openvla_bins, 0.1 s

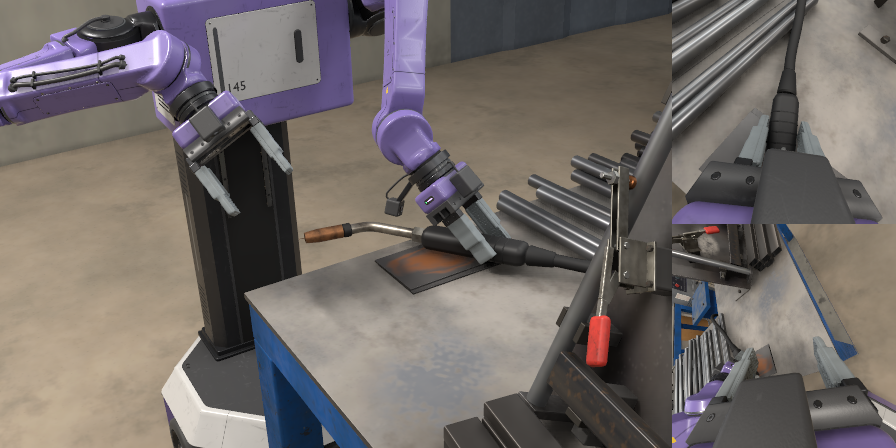R -104 -50 1104, 60 79 -13, -79 61 5, 80. L 226 31 1217, 62 78 -3, -56 42 -72, 42. Camera 633, -7 -89 -46

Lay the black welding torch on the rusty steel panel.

128 128 128 128 128 128 216 128 129 129 128 128 128 90
